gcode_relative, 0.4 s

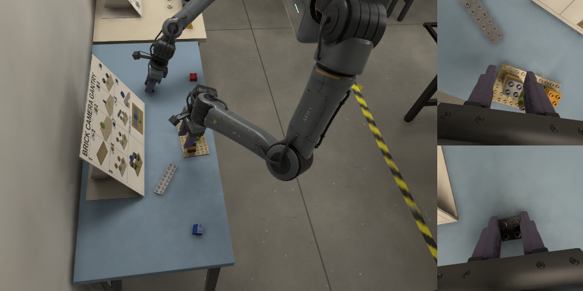R 506 -244 21, 36 0 -93, 1 -100 0, 31. L 373 96 106, 28 3 -96, 30 -95 5, 43. Base. Camera 414 840 1127, -12 -57 -82, -99 11 7

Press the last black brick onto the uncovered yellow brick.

T1 G91 G1 X0.0 Y0.0 Z0.0 A0.0 B0.0 C0.0 S19.9
T2 G91 G1 X42.1 Y55.0 Z-27.2 A-3.8 B9.1 C25.3 S48.9
